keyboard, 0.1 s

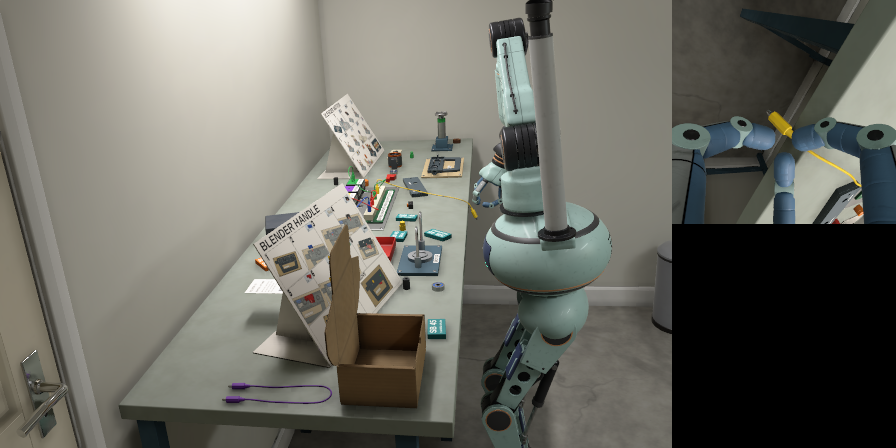R 416 768 2178, -45 89 5, -86 -45 24, 17, tips 0 -17 132, 14 8 132, -14 8 132. Base. Camera 1629, -3 34 94, 100 9 0

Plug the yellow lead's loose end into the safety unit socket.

> a3 f7 w1 z2
